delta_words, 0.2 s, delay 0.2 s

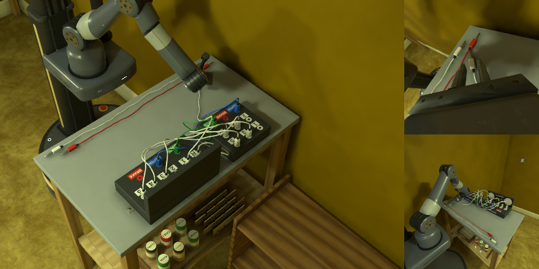R 20 1301 1437, 8 61 79, 100 0 -10, 27. Base. Camera 2144, 2 75 66, 100 -2 0

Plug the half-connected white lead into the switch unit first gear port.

R right 1 down 25 away 16 B500500500
